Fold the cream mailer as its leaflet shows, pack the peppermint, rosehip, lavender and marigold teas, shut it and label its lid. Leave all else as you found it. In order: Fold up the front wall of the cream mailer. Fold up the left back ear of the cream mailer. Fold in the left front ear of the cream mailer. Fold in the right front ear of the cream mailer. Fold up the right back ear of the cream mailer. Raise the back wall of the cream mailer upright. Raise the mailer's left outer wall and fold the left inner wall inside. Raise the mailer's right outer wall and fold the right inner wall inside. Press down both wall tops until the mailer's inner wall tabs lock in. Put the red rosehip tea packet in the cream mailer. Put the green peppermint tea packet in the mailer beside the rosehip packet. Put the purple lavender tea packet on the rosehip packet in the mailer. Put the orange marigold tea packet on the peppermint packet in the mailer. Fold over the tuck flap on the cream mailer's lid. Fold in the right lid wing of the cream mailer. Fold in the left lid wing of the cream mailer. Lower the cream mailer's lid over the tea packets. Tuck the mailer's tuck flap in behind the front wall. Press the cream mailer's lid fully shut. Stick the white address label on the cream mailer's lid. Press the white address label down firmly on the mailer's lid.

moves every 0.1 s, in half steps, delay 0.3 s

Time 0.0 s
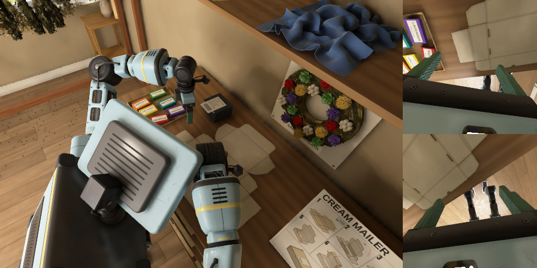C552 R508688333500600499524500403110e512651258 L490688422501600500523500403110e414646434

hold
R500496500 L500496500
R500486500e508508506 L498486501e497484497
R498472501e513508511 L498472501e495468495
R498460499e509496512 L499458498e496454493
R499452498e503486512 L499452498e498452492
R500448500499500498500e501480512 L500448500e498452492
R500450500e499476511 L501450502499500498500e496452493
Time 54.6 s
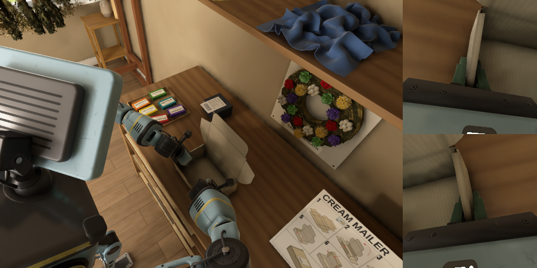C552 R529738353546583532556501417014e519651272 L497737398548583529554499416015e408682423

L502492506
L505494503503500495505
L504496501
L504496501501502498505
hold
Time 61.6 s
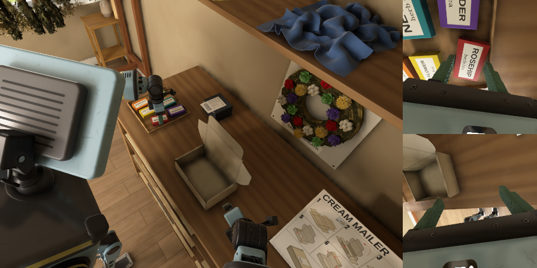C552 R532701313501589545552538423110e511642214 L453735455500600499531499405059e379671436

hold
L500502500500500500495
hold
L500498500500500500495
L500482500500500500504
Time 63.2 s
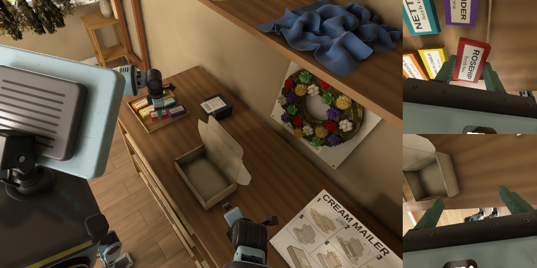C552 R532701313501589545552538423110e511642214 L453727455500600499531499405054e378667437

L564476392498492501500e566492484
L563476396500490500500e573492478
L568472399500488500500
L572474400500488500500
L575476403500488500500
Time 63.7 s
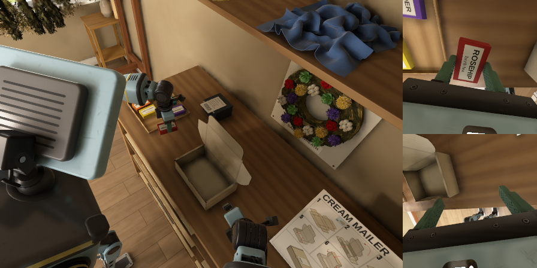C552 R532701313501590545552537423110e511643214 L468721428500600500537500407054e391667434

L578482404499488498500
L576492405499488498500e587494439
L572502408500486500500e580494435
L561516419500488500500e566502439
L545534438499492498500
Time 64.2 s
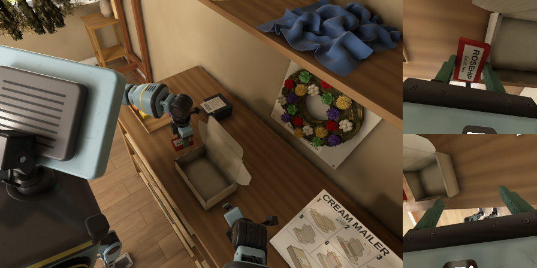C552 R532701313501589545552537423110e511643214 L485715404499600500547500412054e414666423

L527548464
L514560482499498498500
L505562495
L499560498
L498552501
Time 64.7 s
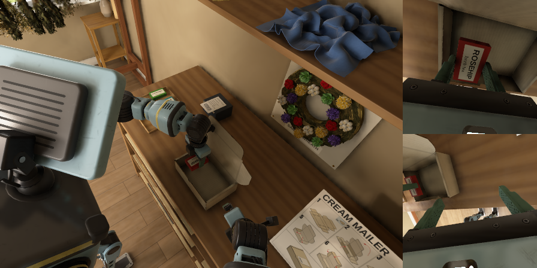C552 R532701313501589545552537423110e511642214 L502721382500600499555500417054e429668409

L500540500
L500522500
L500508500
hold
hold
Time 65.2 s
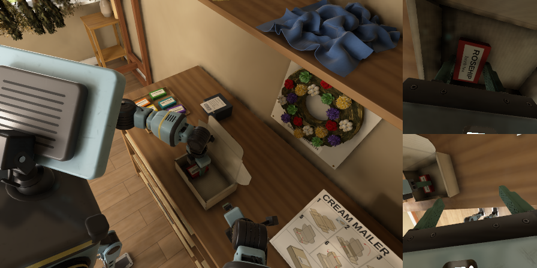C552 R532701313501589545552537423110e511642214 L502736381500600499556499417054e429676407

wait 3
L498498501
hold
hold
L500500500501500502500
hold
L500500500500500500514
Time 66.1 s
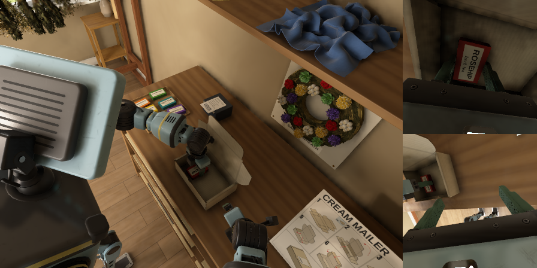C552 R532701313501589545552538423110e511642214 L502736381500600499556499417054e429676407

hold
L500500500
hold
hold
hold
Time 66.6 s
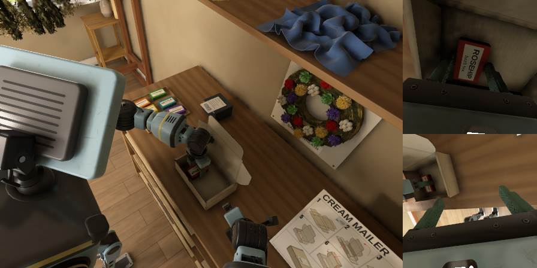C552 R532701313501589545552538423110e511642214 L502736381500600499556500417068e429676407

L500480500
L500442500e502466508
L502414499e505450511
L500408500
L485432527502500499508
L463464576503500497500
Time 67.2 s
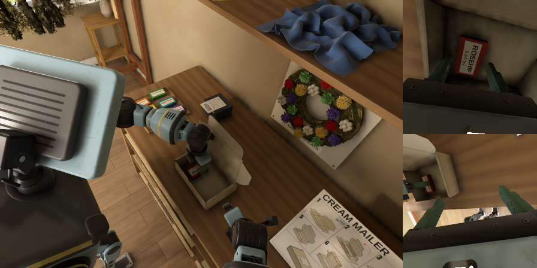C552 R532701313501589545552538423110e511642214 L502731381500600499556499417068e429673407

L442498613503500495500
L435506625503498495500e412498574
L436504625503500495500
L438502623503500495500
L437506621505500495500
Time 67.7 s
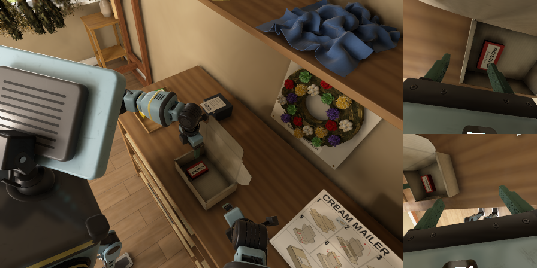C552 R532701313501589545552538423110e511643214 L493717398503600502556500417076e421667418

L437504627505500495500e415496539
L438504624504498493500e420492532
L441504626506498492500e426492526
L441504626506500492500
L442502623506500492500
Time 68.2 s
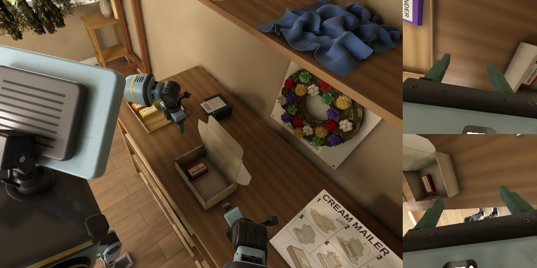C552 R532701313501589545552538423110e511642214 L478718428508600505556500417076e397666432

L443498625506500492500
L443498625505500495500
L445496625505498495500
L446496622504498493500e484492502
L446502620505500495500e500492500
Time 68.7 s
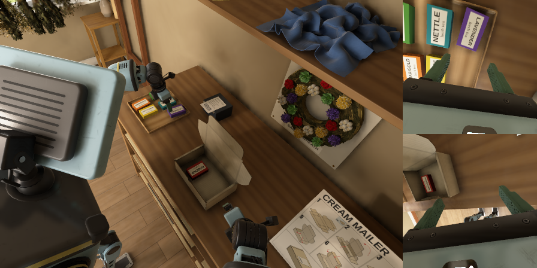C552 R532701313501589545552538423110e511643214 L461718466516598510556500417076e379666437

L447508618505500495500e520500499
L461510587e526500495
L482508542
L501500510502500499500
hold
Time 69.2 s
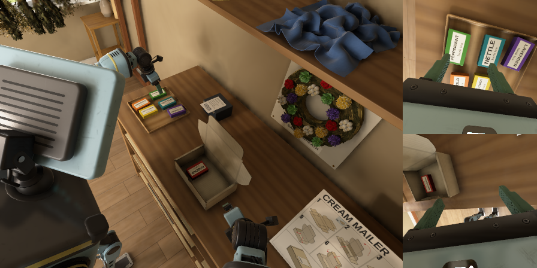C552 R532701313501589545552538423110e511642214 L447719495520597513557499418076e378665437

L501500498
hold
hold
L490526503500504500500
L481552505500508500495
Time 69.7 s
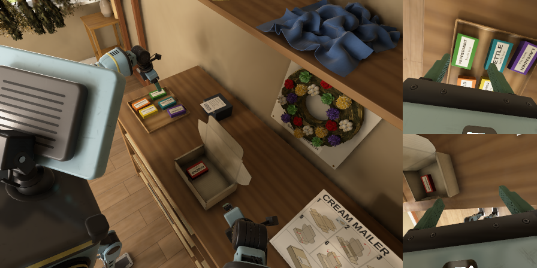C552 R532701313501589545552538423110e511642214 L445719501521597514557500418076e380665437

L479560506500508500500
L486554504500504500495
L494544500500502500495
L499536498500502500495
L500520500502500499495
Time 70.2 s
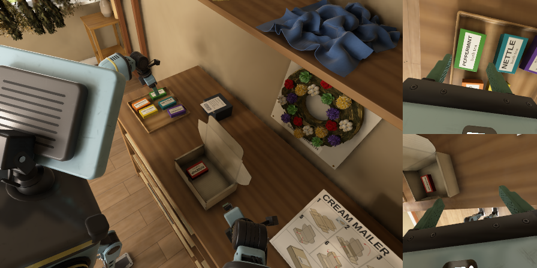C552 R532701313501589545552537423110e511643214 L442730502521597513553500415067e379668437

L500506500500500500497
hold
L502500499500500500495
hold
L500500500500500500495
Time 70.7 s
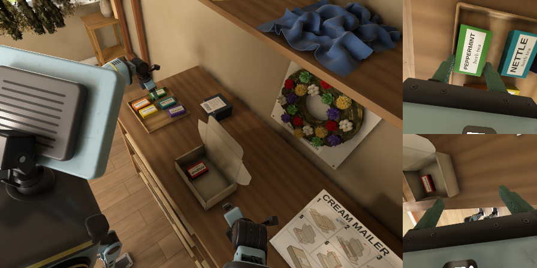C552 R532701313501589545552538423110e511642214 L441736502521597513553500415060e380672436

hold
L500498500500500500495
L500482500500500500504
L500462500
L500452500
L500454500
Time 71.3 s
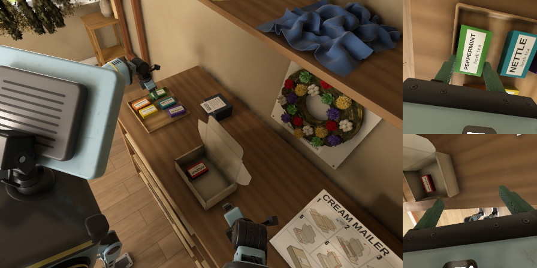C552 R532701313501589545552538423110e511642214 L441736502522597513553500415054e380672436

L500472500
hold
L500500500
hold
L502498493
